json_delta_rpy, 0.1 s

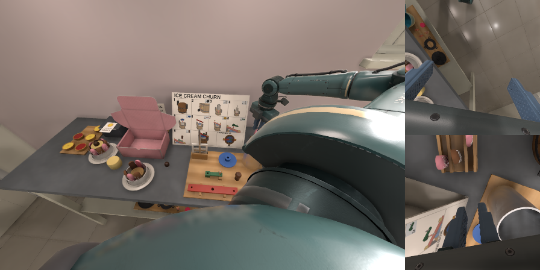R 256 -571 154, -1 0 -100, -96 28 1, 17. L 300 230 386, 0 -1 -100, 0 100 -1, 110. Base. Head -43 45. Camera 89 -56 582, 52 -49 -70, -69 -73 0

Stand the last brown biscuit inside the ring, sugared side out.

{"right": {"position": {"x": -1.6, "y": -19.9, "z": -8.5}, "rotation": {"roll": 0.0, "pitch": 0.1, "yaw": -0.3}}}
